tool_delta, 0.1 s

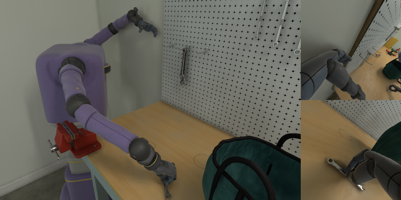R 58 597 529, 0 100 0, 99 0 12, 0, tips 17 35 105, 26 44 106, 7 44 106. L -17 145 1293, 4 52 -86, -96 -21 -18, 83, tips 17 11 104, 26 -92 107, 7 -92 107. Camera 620, 0 43 90, 100 0 0

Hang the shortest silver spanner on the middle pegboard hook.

R502500479500500500500t503523489i500485491m500492496 L500500500500500500500
